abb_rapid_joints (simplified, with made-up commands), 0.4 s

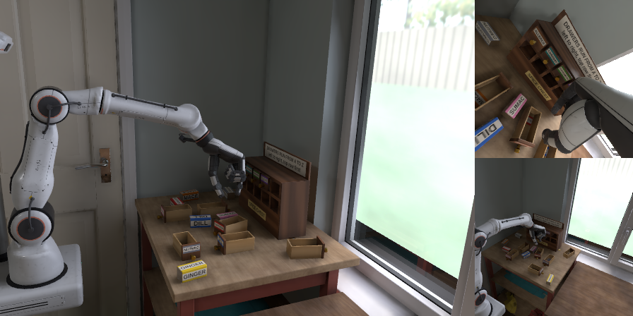R joints -1 6 97 -29 46 -13, 682 -39 152, 2 -29 -96, 100 9 0, 24, tips 21 35 176, 21 98 178, 9 62 105, -14 57 94, -31 56 84. Torso joints 374. Base. Camera 193 -1229 600, 39 89 -25, 92 -39 3
MoveAbsJ [-0.5,5.9,97.1,-29.1,45.9,-12.7], v10, fine, tool0;
g_MoveTo 24.0;
Set_thumb [21.4,34.6,176.2];
Set_index [21.4,98.3,178.5];
Set_middle [9.0,61.6,105.3];
Set_ring [-13.9,57.5,94.0];
Set_little [-30.5,55.9,84.3];
Set_torso [374.5];
Set_base [0.0,0.0,0.0];

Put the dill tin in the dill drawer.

MoveAbsJ [-2.8,5.3,97.9,-37.3,52.0,8.9], v100, fine, tool0;
Set_thumb [20.6,34.5,176.9];
Set_index [21.0,98.6,178.5];
Set_middle [8.9,61.6,105.4];
Set_ring [-13.9,57.5,94.2];
Set_little [-30.2,55.9,84.3];
Set_base [0.0,0.1,0.0];
